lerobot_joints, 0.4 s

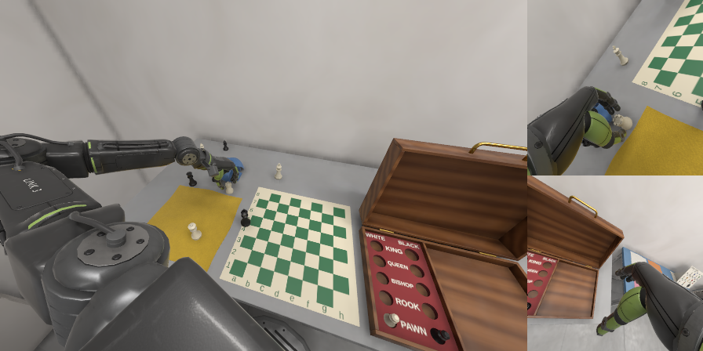R joints 106 78 -62 107 88 -98 27, 410 -395 351, 0 0 -100, 100 0 0, 96, tips 15 -12 123, 21 106 124, 4 106 125, -13 107 122, -28 104 102. L joints 63 100 -82 116 76 -36 16, 382 448 52, 0 0 -100, -99 12 0, 37, tips 15 -21 124, 24 -73 125, 6 -73 125, -10 -40 66, -21 -39 60. Torso joints 343. Base. Head 37 43. Camera 86 50 537, 58 44 -68, 60 -80 0
{"right_j1.pos": 105.6, "right_j2.pos": 78.0, "right_j3.pos": -61.8, "right_j4.pos": 106.5, "right_j5.pos": 87.9, "right_j6.pos": -98.2, "right_j7.pos": 27.4, "right_grip.pos": 100, "right_thumb_x.pos": 14.9, "right_thumb_y.pos": -12.0, "right_thumb_z.pos": 123.1, "right_index_x.pos": 21.1, "right_index_y.pos": 105.6, "right_index_z.pos": 124.2, "right_middle_x.pos": 3.9, "right_middle_y.pos": 106.3, "right_middle_z.pos": 125.3, "right_ring_x.pos": -12.6, "right_ring_y.pos": 106.7, "right_ring_z.pos": 121.6, "right_little_x.pos": -28.1, "right_little_y.pos": 104.4, "right_little_z.pos": 102.2, "left_j1.pos": 63.3, "left_j2.pos": 100.2, "left_j3.pos": -81.8, "left_j4.pos": 115.8, "left_j5.pos": 76.3, "left_j6.pos": -35.5, "left_j7.pos": 15.7, "left_grip.pos": 38, "left_thumb_x.pos": 15.0, "left_thumb_y.pos": -21.4, "left_thumb_z.pos": 124.2, "left_index_x.pos": 23.7, "left_index_y.pos": -72.6, "left_index_z.pos": 125.4, "left_middle_x.pos": 6.2, "left_middle_y.pos": -73.3, "left_middle_z.pos": 125.3, "left_ring_x.pos": -10.0, "left_ring_y.pos": -40.0, "left_ring_z.pos": 66.3, "left_little_x.pos": -20.8, "left_little_y.pos": -38.8, "left_little_z.pos": 59.5, "t1.pos": 343.5, "forward.pos": 0.0, "left.pos": 0.0, "turn_left.pos": 0.0, "pan.pos": 37.1, "tilt.pos": 43.1}

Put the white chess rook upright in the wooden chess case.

{"right_j1.pos": 105.6, "right_j2.pos": 78.0, "right_j3.pos": -61.8, "right_j4.pos": 106.5, "right_j5.pos": 87.9, "right_j6.pos": -98.2, "right_j7.pos": 27.4, "right_grip.pos": 100, "right_thumb_x.pos": 14.9, "right_thumb_y.pos": -12.0, "right_thumb_z.pos": 123.1, "right_index_x.pos": 21.1, "right_index_y.pos": 105.6, "right_index_z.pos": 124.3, "right_middle_x.pos": 3.9, "right_middle_y.pos": 106.3, "right_middle_z.pos": 125.3, "right_ring_x.pos": -12.6, "right_ring_y.pos": 106.7, "right_ring_z.pos": 121.6, "right_little_x.pos": -28.2, "right_little_y.pos": 104.3, "right_little_z.pos": 102.2, "left_j1.pos": 62.4, "left_j2.pos": 99.6, "left_j3.pos": -82.7, "left_j4.pos": 115.3, "left_j5.pos": 74.6, "left_j6.pos": -33.9, "left_j7.pos": 16.8, "left_grip.pos": 39, "left_thumb_x.pos": 15.0, "left_thumb_y.pos": -20.9, "left_thumb_z.pos": 124.2, "left_index_x.pos": 23.7, "left_index_y.pos": -72.7, "left_index_z.pos": 125.2, "left_middle_x.pos": 6.5, "left_middle_y.pos": -73.3, "left_middle_z.pos": 125.4, "left_ring_x.pos": -9.8, "left_ring_y.pos": -40.0, "left_ring_z.pos": 66.1, "left_little_x.pos": -20.4, "left_little_y.pos": -38.8, "left_little_z.pos": 59.6, "t1.pos": 343.5, "forward.pos": 0.0, "left.pos": -0.1, "turn_left.pos": 0.0, "pan.pos": 37.1, "tilt.pos": 43.1}
